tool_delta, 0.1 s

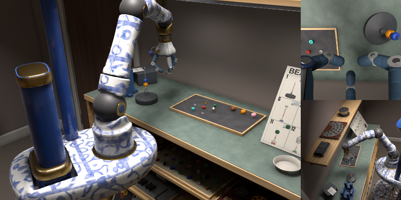R 46 534 1454, 1 100 0, -26 0 96, 27, tips 0 -22 132, 19 11 133, -18 10 133. Base. Camera 694, -2 42 91, 100 5 0

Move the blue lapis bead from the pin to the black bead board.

R533527476500501500501t500500500i500500500m500500500 B500500500
